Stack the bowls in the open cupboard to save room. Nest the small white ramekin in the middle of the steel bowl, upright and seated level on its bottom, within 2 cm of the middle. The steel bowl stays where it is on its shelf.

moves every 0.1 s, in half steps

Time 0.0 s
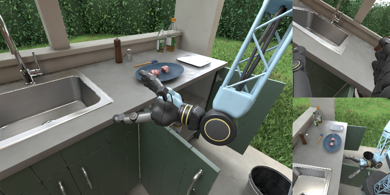C534 R488568354418506556549459577152t500408676i530590678m500590678r470590678e586457332

hold
Re506504509
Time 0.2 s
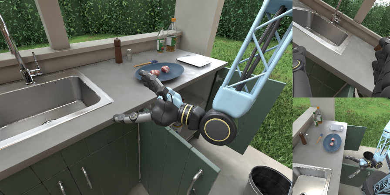C534 R488568354418506556549459577152t500408676i530590678m500590678r470590678e586457332

Re516510523
Re524516531
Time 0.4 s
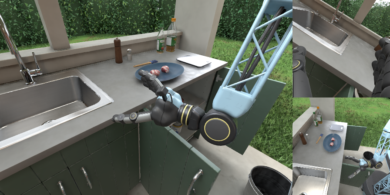C534 R488568354418506556549459577152t500408676i530590678m500590678r470590678e588458334

R502500500e527520534
Re530520536
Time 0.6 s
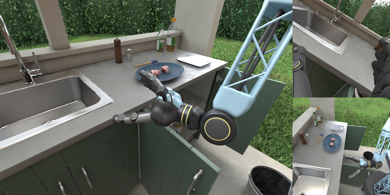C534 R488569354418506557549459576152t500408676i530590678m500590678r470590678e590460337

Re530522536
Re528524536
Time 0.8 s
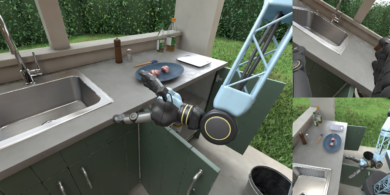C534 R488569354418507557549459576152t500408676i530590678m500590678r470590678e593462341

Re530524536
Re530526536
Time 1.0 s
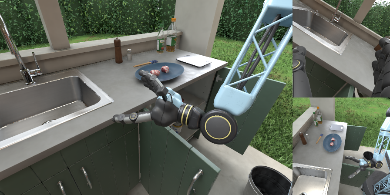C534 R488569354418507557549458576152t500408676i530590678m500590678r470590678e596465345

Re530528536
R500498498e530530536
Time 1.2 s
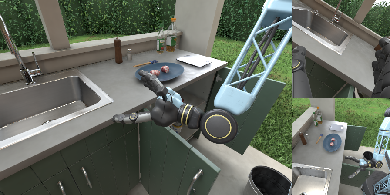C534 R488569354418507557549458576152t500408676i530590678m500590678r470590678e599467348

Re532532535
Re532534535
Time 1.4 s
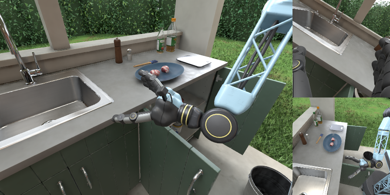C534 R488568354418507557549459576152t500408676i530590678m500590678r470590678e603471352

Re532534535
Re532536535
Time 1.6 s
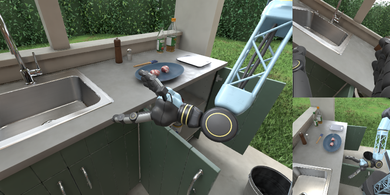C534 R488568354418507557549458576152t500408676i530590678m500590678r470590678e606474355

Re529538534
Re531540533
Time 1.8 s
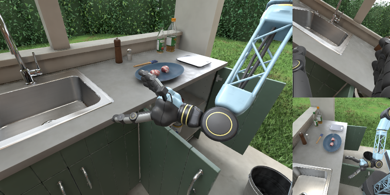C534 R488568354418507557549459576152t500408676i530590678m500590678r470590678e609478358

Re531542533
Re531544531
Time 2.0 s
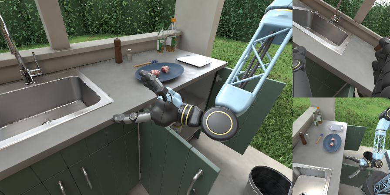C534 R488568354418507557549459576152t500408676i530590678m500590678r470590678e612482362

Re531546531
Re530548529
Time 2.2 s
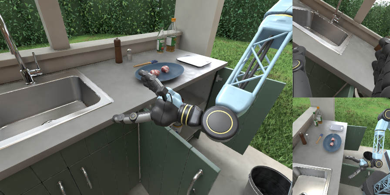C534 R488568354418507557549458576152t500408676i530590678m500590678r470590678e615487365

R500498500e532548529
R500498498500498502500e530550528
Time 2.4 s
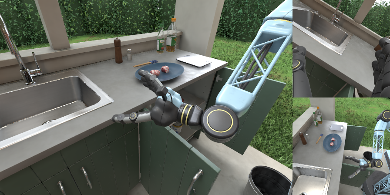C534 R488568354418507557549458576152t500408676i530590678m500590678r470590678e618492368

Re530552528
Re529554526
